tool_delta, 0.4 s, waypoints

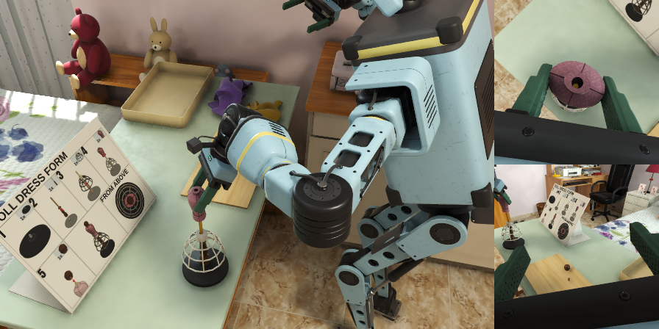R 146 642 1409, -81 7 -58, -58 -27 77, 110. L -126 783 779, -51 82 -25, -30 10 95, 53. Base. Camera 1040, -1 66 75, 100 2 0

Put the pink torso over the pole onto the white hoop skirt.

R500500500 L471506543500500500492 B500500500
